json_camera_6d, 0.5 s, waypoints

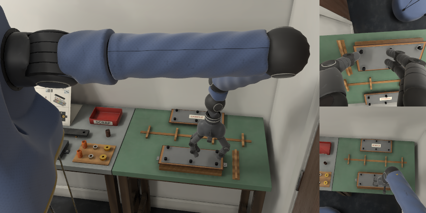R 202 196 1435, -2 81 59, -96 -18 22, 70, tips 0 -47 176, 15 46 177, -15 46 176. Base. Camera 1909, -3 -82 -57
{"arm": {"position": [0.202, 0.196, 1.435], "rotation": [-0.281, 0.564, -0.776, -0.960, -0.179, 0.216], "gripper": 0.070, "thumb": [0.000, -0.047, 0.176], "index": [0.015, 0.046, 0.177], "middle": [-0.015, 0.046, 0.176]}, "base": [0.000, 0.000, 0.000]}

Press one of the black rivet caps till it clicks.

{"arm": {"position": [0.193, 0.194, 1.438], "rotation": [-0.173, 0.573, -0.801, -0.984, -0.128, 0.121], "gripper": 0.069, "thumb": [0.000, -0.047, 0.175], "index": [0.015, 0.046, 0.176], "middle": [-0.015, 0.046, 0.177]}, "base": [0.000, 0.001, 0.000]}
